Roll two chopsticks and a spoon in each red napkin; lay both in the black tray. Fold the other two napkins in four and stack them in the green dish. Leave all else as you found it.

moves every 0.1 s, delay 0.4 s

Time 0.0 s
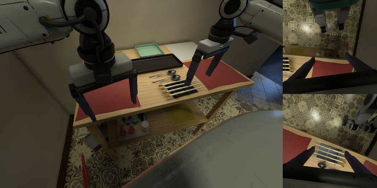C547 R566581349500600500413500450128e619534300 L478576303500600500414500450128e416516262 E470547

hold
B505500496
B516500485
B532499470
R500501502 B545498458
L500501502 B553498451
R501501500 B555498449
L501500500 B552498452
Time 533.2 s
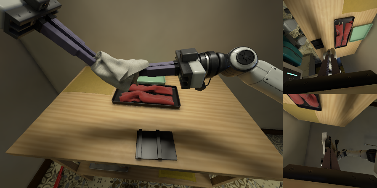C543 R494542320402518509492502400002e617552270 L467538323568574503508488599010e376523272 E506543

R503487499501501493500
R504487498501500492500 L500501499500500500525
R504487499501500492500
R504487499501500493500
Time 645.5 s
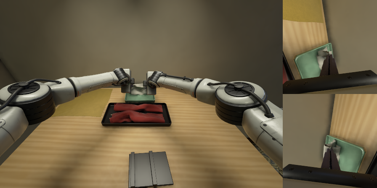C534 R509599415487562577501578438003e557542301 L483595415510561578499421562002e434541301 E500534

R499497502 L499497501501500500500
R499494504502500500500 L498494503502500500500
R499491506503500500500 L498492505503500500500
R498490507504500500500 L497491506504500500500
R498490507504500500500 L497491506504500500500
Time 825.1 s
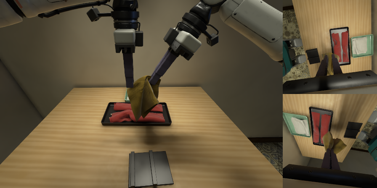C534 R509547337450587502502504400003e593525292 L490549336500600503498497600017e434500288 E500534

hold
hold
hold
hold
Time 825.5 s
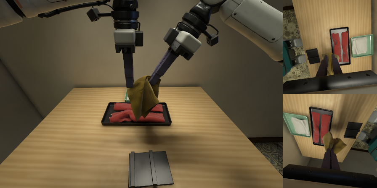C534 R509547337450587502502504400003e593525292 L490549336500600503498497600017e434499288 E500534

hold
hold
hold
R501500499499500498500 L499499499500500499503
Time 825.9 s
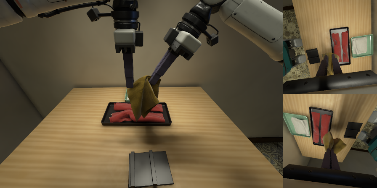C534 R509547337450587502502504400003e593525292 L490549336500600503498497600017e434499288 E500534

R502499498499500496500 L498498498500500496508
R503498497499500493500 L497496497500500493500
R504497496499500490500 L496495496499500491507
R505496495499500488500 L496494496499500489500
R506496495499500488500 L496494496499500488506
R505496495499500488500 L495495495499500489500
R505497496499500488500 L496495496499500489505
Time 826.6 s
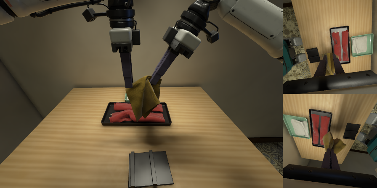C534 R510547336457590501502502400003e589521293 L489548335507600503498498600032e427500287 E500534

R504498496499500488500e483481498 L498496496499500488500
R504498495500499488500e484477495 L500497495500500488505
R504498495500499488500e484477494 L501499495500500489500
R504498496500500488500e483479493 L501500495500501489504
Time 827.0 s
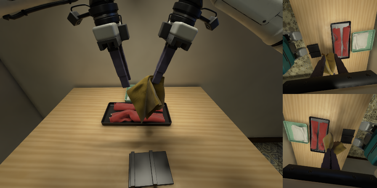C534 R512545334474597500502500400003e582515293 L487546333523597501497499600043e415503286 E500534

R504498496501500488500e482481494 L502500496500500488500
R503499496501500488500e481482493 L502500496500500488505
R503498496500500488500e479483492 L502499495500500489500
R504498496500500488500e479484492 L502501495500500489504
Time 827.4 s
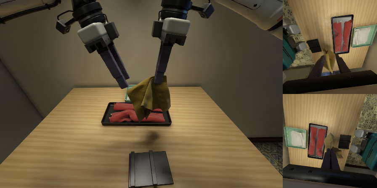C534 R514544332492600499502499400003e575505291 L487545331540592501498500600052e405508284 E500534

R504498496500500488500e479485492 L502500496500500488500
R503498496500500488500e478487492 L502500496500500488505
R503498495500500488500e478488491 L501500496500500489500
R504499496501500488500e478489491 L502500496500500489504
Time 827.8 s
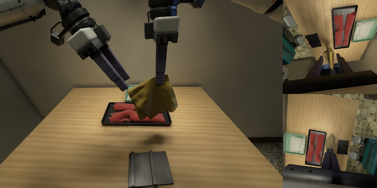C534 R516544330508600500502500400003e568499288 L488545330553584502498500600057e398512282 E500534

R504498496501500488500e477491491 L502500495500500488500
R504498496500500488500e476493491 L502500495500500488504
R503498496500500488500e476494491 L502500496500500489500
R503499496500499488500e477495491 L502500496500501489505
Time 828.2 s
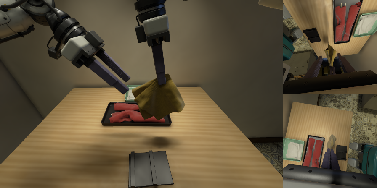C534 R517543328528596500502499400003e557493284 L489545328569573502497500600070e389521278 E500534

R504498496500500488500e477496490 L502500495500501489500
R504498496500500489500e479496490 L502500496500500490500
R502499497501500492500e484497491 L501500497500500492500
R501499498501500495500 L501500498500500495500
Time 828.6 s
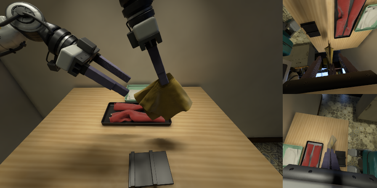C534 R519542326545589500502500400003e546490280 L490545326580560502497500600079e383528274 E500534

R501500499500500498500 L501500499500500498500
R501500500 L501500500500500499500
hold
hold
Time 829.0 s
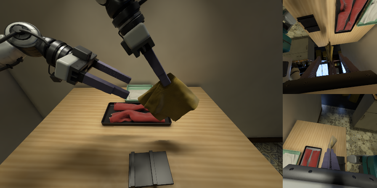C534 R520541325557582501502500400003e539489276 L490545324588548502498500600079e380533272 E500534

hold
hold
hold
hold
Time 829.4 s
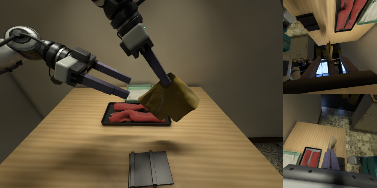C534 R521541325558581501502500400003e539489276 L490545324588547502498500600079e380533271 E500534

hold
R501500500500499499500 L502501500500499499500
R502500500500498498500 L504501499500498498500
R503500500500497497500 L508503498501497497500
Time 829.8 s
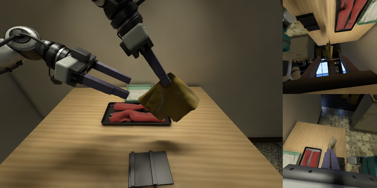C534 R521541325558581501502500400003e539489276 L490545324588547502498500600079e380533271 E500534

R504500500501495495500 L511504498501496496497
R505500500501495495500e497495494 L513505498501495495500
R505500500501495495500 L514505497501495495500
R505500500501495495500 L514504497501495495500
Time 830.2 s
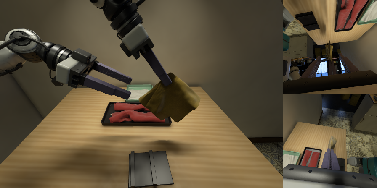C534 R521541325560580502504500400003e539488276 L492545324589545505495500600079e379534271 E500534

R505500501501494494500 L514504497501495495500
R505500500501494494500 L513505497501495495500
R505500500501495495500 L513505498501495494497
R505500500501495495500 L514505498501494494500
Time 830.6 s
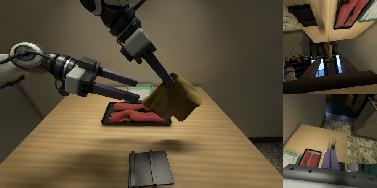C534 R524541325566575509512501401003e539486274 L498547323592538512488499599076e378536270 E500534

R505500500501495495500 L514505497500494495500
R505500500501495495500 L514504497501495495500
R506499500501494495500 L514504497501495495497
R505500500500494494500 L514504497501495495500e505482504
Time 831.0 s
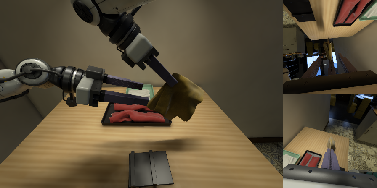C534 R526541325570570514519501402003e539485273 L504549322593531519481499598073e378537269 E500534

R504500500500495495500 L513504497501496495500e509472505
R503500500501497496500 L509503498500497497500
R503500500501498498500 L505502500500497498500
hold
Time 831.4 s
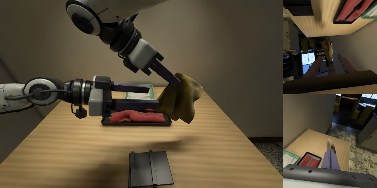C534 R528541325575563522528500404003e540483271 L511552320593523528472499596070e379533271 E500534

hold
hold
hold
hold
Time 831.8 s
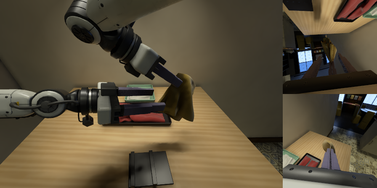C534 R529541325576560525532500405003e540483270 L513553320593519531468500595070e382524272 E500534

hold
hold
hold
hold
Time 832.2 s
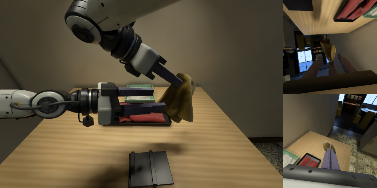C534 R529541325576560525532500405003e540483270 L513552320593519531468500595070e382524272 E500534

hold
hold
hold
hold
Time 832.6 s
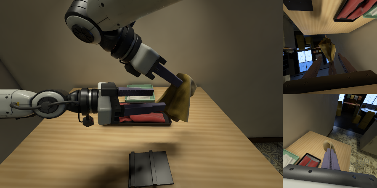C534 R529541325576560525532500405003e540483270 L513552320593519531468500595070e382524272 E500534

hold
hold
hold
hold
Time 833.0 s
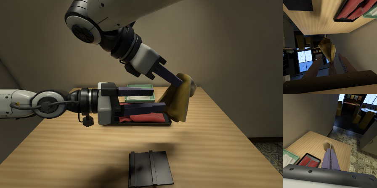C534 R529541325576560525532500405003e540483270 L513552320593519531468500595070e382524272 E500534

hold
hold
L501501500
L502502501500500500504
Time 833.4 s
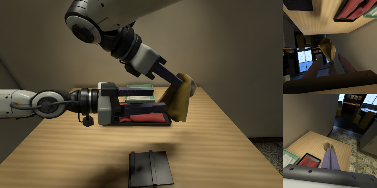C534 R529541325576560525532500405003e540483270 L513552320593519531468500595070e382524272 E500534

L505503502
L506504503500500501507
L507505503
L508505503500500500503
L508505503
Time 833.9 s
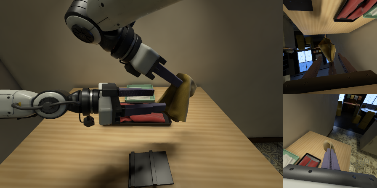C534 R529541325576560525532500405003e540483270 L514553320593519531468500595074e383524273 E500534

L507505503500500501503
L507505503
L508504503
L508505503
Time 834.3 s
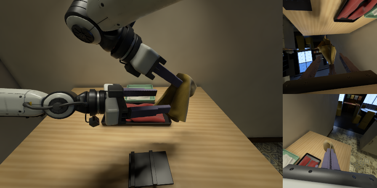C534 R529541325576560525532500405003e540483270 L518555322593519531468500595080e387523276 E500534

L507505503500500500506
L507505503
L508504503500500501500
L508504503
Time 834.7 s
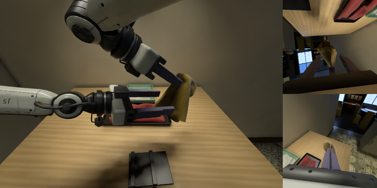C534 R529541325576560525532500405003e540483270 L521557323593520531469500595083e390521279 E500534

L508503504
L508504503
L508504503500500500497
L508504503
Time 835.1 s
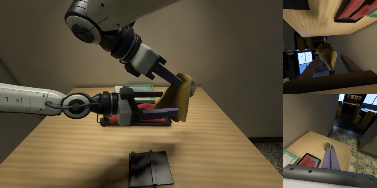C534 R529541325576560525532500405003e540483270 L524559324593521531469499595089e393521281 E500534

L507503504500500500492
L506503504
L504502505500500500486
L499501505
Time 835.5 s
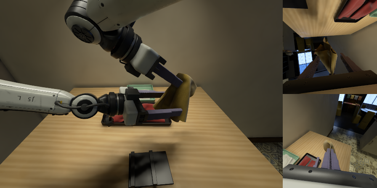C534 R529541325576560525532500405003e540483270 L528561326593521531469499595087e398520285 E500534

L495500505500500500491
L493499505
L493499504500500500497
L495499502
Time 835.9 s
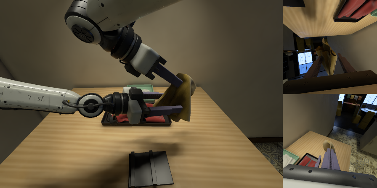C534 R529541325576560525532500405003e540483270 L530562327593521530469499595067e399522286 E500534

L497499501
hold
L499500500
hold
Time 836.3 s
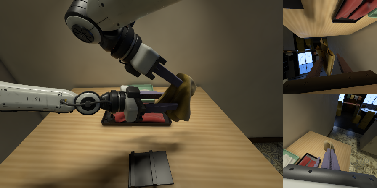C534 R529541325576560525532500405003e540483270 L527562329593521530469499595055e397525285 E500534

hold
hold
hold
L499498498500500500508
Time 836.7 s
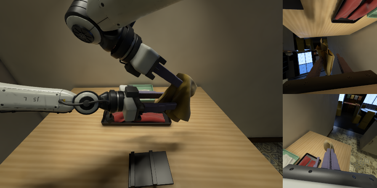C534 R529541325576560525532500405003e540483270 L526561329593521530469499595055e395526285 E500534

L497497495500499500522
L494495491499499499500
L491494489
L487493491
L484492493
L484491494
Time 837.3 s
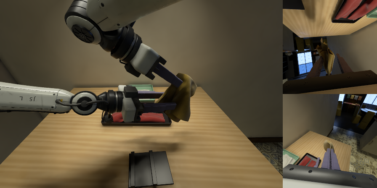C534 R529541325576560525532500405003e540483270 L525561328593521531468500595056e395524284 E500534

L485492495
L489494496
R499500500500501501500 L493496497
R498500500499502503500 L496498498500501501500
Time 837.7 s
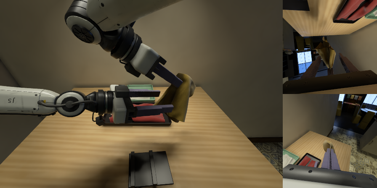C534 R529541325576560525532500405003e540483270 L518557324593521531468501595077e388523278 E500534

R497500500499502504500 L497498500500501502500
R497499500499502504500 L495498501499502503500
R497499500499503504500 L494497500499503504500
R496500500499503504500 L493496500499503504500
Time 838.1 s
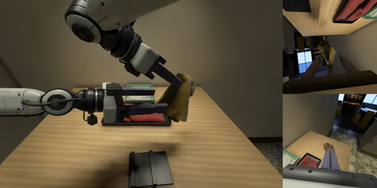C534 R529541325575561524530500405003e540483270 L515555322593521531469500595077e384525274 E500534

R497500500499503504500e499500500 L492495500499503505500
R497500500499503504500 L492496499499503505500
R496500500499503505500 L492496499499503505500
R496500500499502505500 L493496500499503505500
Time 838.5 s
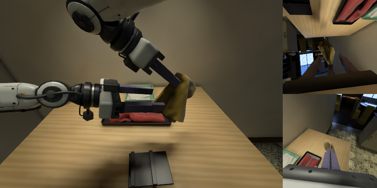C534 R527541325572566520527500404003e541483271 L513554322593526528472500596077e383526273 E500534

R497500500499502504500 L493495500499503505500
R497500500499503504500 L492496500499503505500
R497500500499503504500 L492496500499503505503
R497500500499503504500 L493496500499503505500
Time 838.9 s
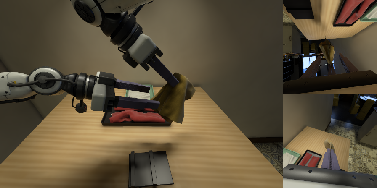C534 R526541325568572516522500403003e541484272 L509552322591534522476499597077e381525271 E500534

R497500500499503504500 L493496499499504505500
R497500500499503504500 L493496500499503505500
R497500500499502504500 L493496500499503504500
R498500500499501503500 L495497499499502503500
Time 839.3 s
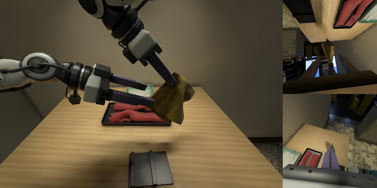C534 R524541325564576512518500402003e542485273 L506550322589541518481499598080e381524271 E500534

R498500500500501502500 L497499500499501502500
L499500500
hold
hold
